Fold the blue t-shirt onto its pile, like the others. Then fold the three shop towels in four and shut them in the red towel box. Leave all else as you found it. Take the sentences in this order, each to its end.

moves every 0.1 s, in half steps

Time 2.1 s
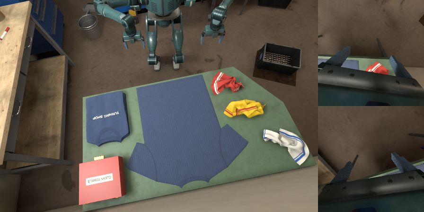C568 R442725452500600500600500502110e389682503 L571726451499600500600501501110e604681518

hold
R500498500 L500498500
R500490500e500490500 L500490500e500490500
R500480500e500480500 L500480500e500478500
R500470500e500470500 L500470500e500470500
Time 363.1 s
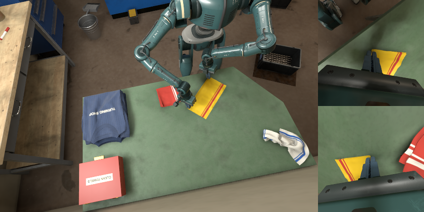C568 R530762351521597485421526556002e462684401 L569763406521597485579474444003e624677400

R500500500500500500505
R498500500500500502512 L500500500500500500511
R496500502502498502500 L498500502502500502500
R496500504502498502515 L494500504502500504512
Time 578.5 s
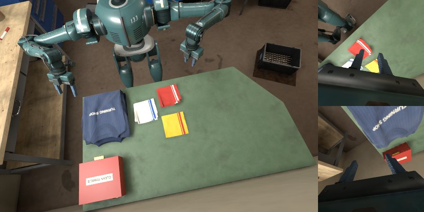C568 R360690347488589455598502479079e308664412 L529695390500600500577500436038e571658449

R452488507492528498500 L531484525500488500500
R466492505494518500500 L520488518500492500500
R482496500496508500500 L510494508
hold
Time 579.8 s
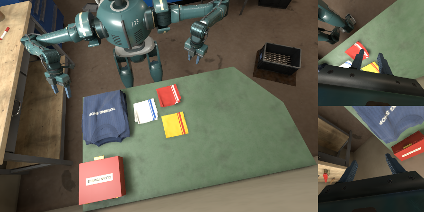C568 R353693348482587453594500465079e306669418 L534697394500600500581500441038e571666456

R500542500e500536502 L500542500e500538500
R500536500e500536500 L500534500e500536498
R500536500e500536500 L500536500e500536500
R500536500e500534498 L500536500e500534500
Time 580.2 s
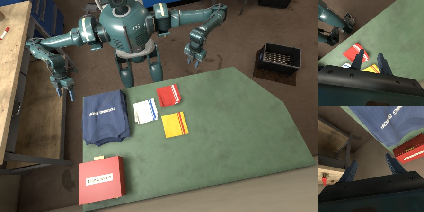C568 R353703348482586453594500465079e306677418 L534706394500600500581500441038e572674456

R500534500e500534500 L500534500e500534500
R500532500e500534500 L500532500e500534498
R500532500e500534500 L500534500e500534498
R500532500e500534498 L500532500e500532498
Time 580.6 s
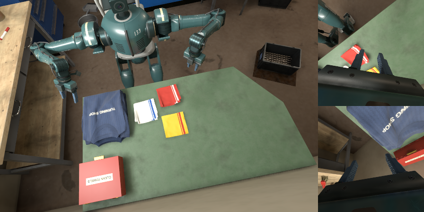C568 R353711348482586453594500465079e306685418 L534715394500600500581500441038e572682456

R500532500e500534498 L500532500e500532498
R500534500e500534500 L500532500e500532500
R500534500e500534500 L500534500e500534500
R500534502e500534500 L500534500e500534498
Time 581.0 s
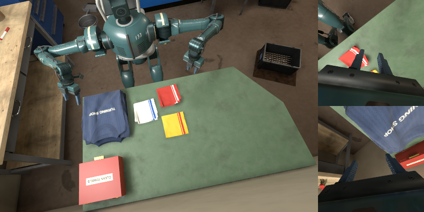C568 R353719348482587453594500465079e306692418 L534722394500600500581500441038e572689456

R500532502e500534500 L500534500e500534498
R500532500e500534498 L500532500e500532498
R500526498e502534496 L500524500e500530498
R500514500e502524494 L500512500e500522496
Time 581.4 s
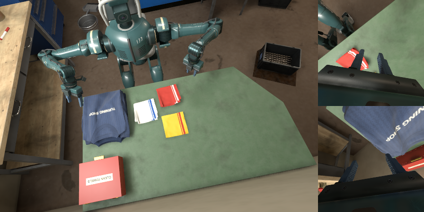C568 R353725348482587453594500465079e306700418 L534729394500600500581500441038e571696456

R500502500e500510498
Re500500500
hold
hold
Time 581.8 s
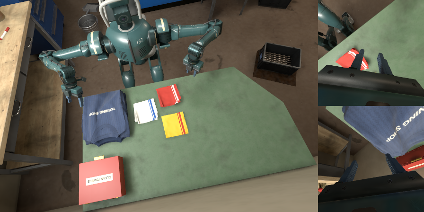C568 R353726348482587453594500465079e306701417 L534729394500600500581500441038e572697455

hold
B500499505
B501496516
B502493531
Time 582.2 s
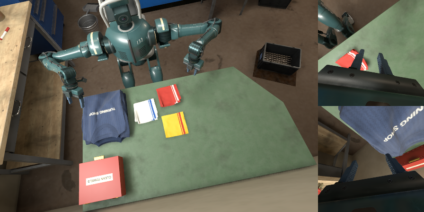C568 R354726346483586453594500467079e306701415 L535729396500600500582500443038e571697458

B504490544
B505487555
B505486564
B505485569
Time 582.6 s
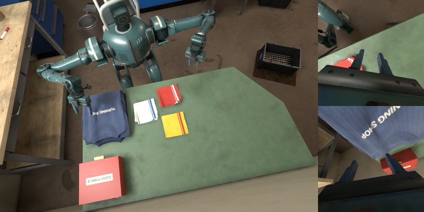C568 R369726331491587451598500482079e310701391 L539729410500600500590500457038e564697477

B506484571
B506484571
B505485567
B505487559
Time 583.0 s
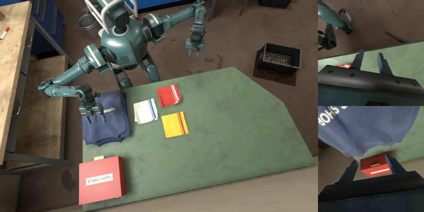C568 R392726316502587450600500504079e321701362 L541729430500600500597500477038e551697500

B504489549
B503492537
B501495523
B500498509
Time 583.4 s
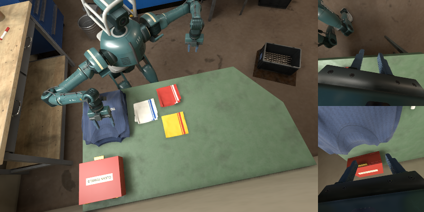C568 R406726310508587451599500516079e330701347 L540729441500600499599500489038e542697512

hold
hold
hold
hold
R494504490
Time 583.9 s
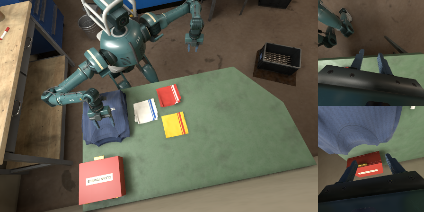C568 R405726310508587450599500516079e330701347 L540729441500600500599500489038e542697512

R487510476500500500503
R481516460
R475520451
R473522447
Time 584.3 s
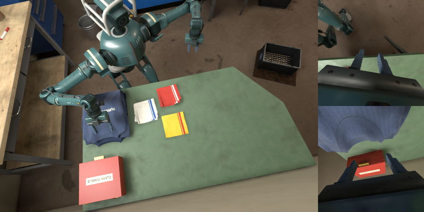C568 R402729302508587451599500516082e327700350 L540729441500600500599500489038e542697512

R473522445
R473524445
R473522445500500502503
R473522447
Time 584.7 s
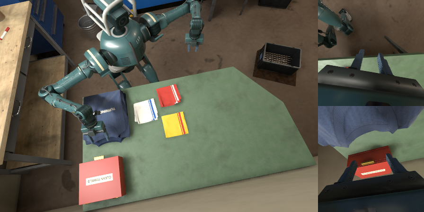C568 R396733291508587451599500516082e326699352 L540729441500600500599500489038e542697512

R475522449
R479518458
R485512470
hold
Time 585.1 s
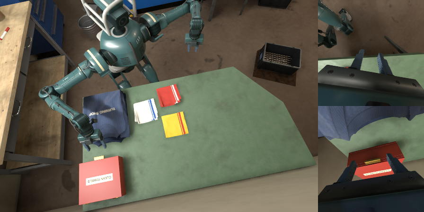C568 R392738281508587451599500516085e327700351 L540729441500600500599500489038e542697512

R498500496
R500500500
hold
hold
R502502494
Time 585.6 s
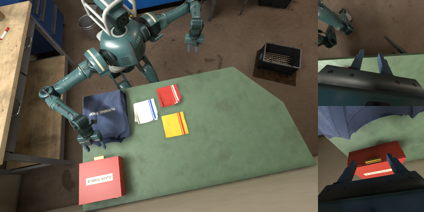C568 R391738280508587451599500516085e327700351 L540729441500600500599500489038e542697512

R504504488500498500497
R506508480
R505510474500498500500
R505514474500498500500
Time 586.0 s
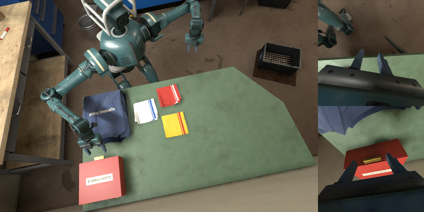C568 R392740275509587451598500517082e329701349 L540729441500600500599500489038e542697512

R505516476
R504518478
R504520480
R502518484
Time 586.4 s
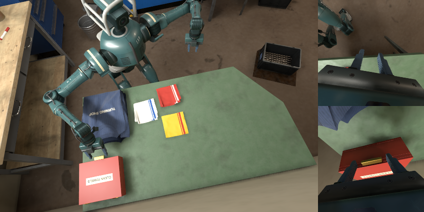C568 R393744270509587451598500518082e331703346 L540729441500600500599500489038e542697512

R502512490498498500500
R502506496
R500502498500500500500
R500500500
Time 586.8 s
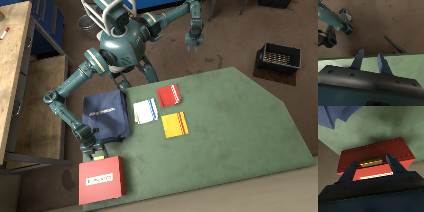C568 R393745269509587451598500518082e332704346 L540729441500600500599500489038e542697512

hold
hold
hold
R500500500500500500494
hold
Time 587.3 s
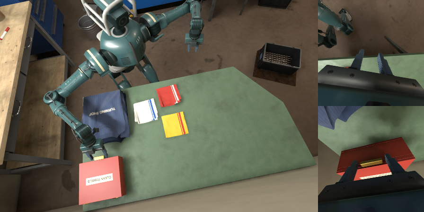C568 R393745269509587451598500518076e332704346 L540729441500600500599500489038e542697512

R500500500500500500494
hold
R500500500500500500494
hold
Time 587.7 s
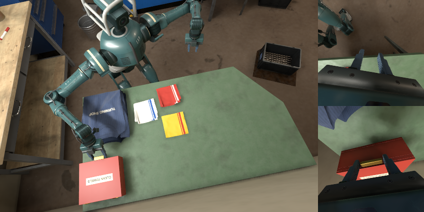C568 R393745269509587451598500518065e332704346 L540729441500600500599500489038e542697512

R500500500500500500494
hold
R500500500500500500494
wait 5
R500496500
R500490498498500500500
